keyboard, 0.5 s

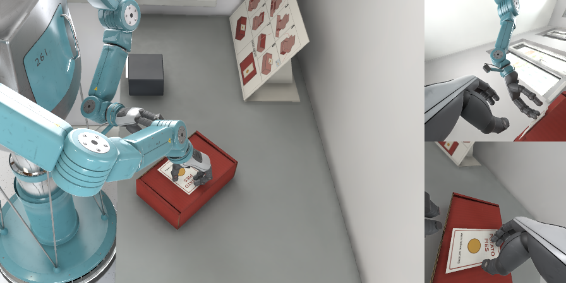R 50 1078 700, -22 97 -3, 96 23 15, 41, tips 15 18 124, 21 75 125, 4 75 125. L -24 1036 797, 86 31 -40, -26 95 19, 41, tips 15 -18 125, 21 -74 125, 4 -75 125. Base. Camera 1956, 9 79 61, 99 -11 0

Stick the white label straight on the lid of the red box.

R> a6 r26 w6 index -1 -1 0 L> d45 r20 w70 i4 e5 j7
